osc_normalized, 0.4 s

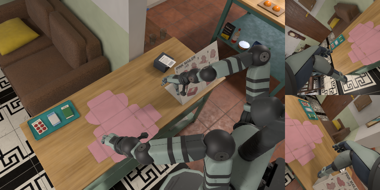R 486 -165 1183, 0 0 -100, 100 0 0, 81, tips 13 -10 103, 18 89 104, 3 90 105, -11 90 102. L 489 266 1229, 0 1 -100, -100 0 0, 81, tips 13 10 103, 18 -89 104, 3 -89 105, -11 -90 102. Base. Camera 229 478 2120, 31 -46 -83, -79 -61 5

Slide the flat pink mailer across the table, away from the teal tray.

[0.009, 0.023, -0.001, -0.005, 0.002, 0.000, -1.00, 0.000, 0.000, 0.000, 0.000, 0.000, 0.000, 0.000, 0.000, 0.000, 0.000, 0.000, 0.000, 0.010, 0.024, -0.009, -0.005, 0.002, 0.000, -1.00, 0.000, 0.000, 0.000, 0.000, 0.000, 0.000, 0.000, 0.000, 0.000, 0.000, 0.000, 0.000, 0.277, 0.600, -0.235]
